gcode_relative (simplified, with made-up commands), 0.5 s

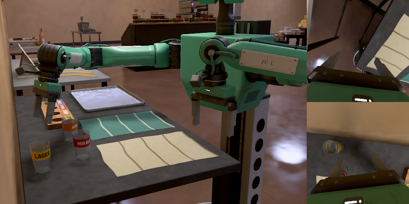R 752 -200 1004, 26 2 -97, 4 -100 -1, 84. L 456 281 1030, 0 0 -100, 0 -100 0, 110. Base. Camera 1111 812 1330, -62 -74 -27, -77 64 -1

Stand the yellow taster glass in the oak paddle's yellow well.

T1 G91 G1 X34.8 Y82.8 Z-2.7 A-0.1 B-0.1 C7.5 S86.9
T2 G91 G1 X0.0 Y0.8 Z-0.2
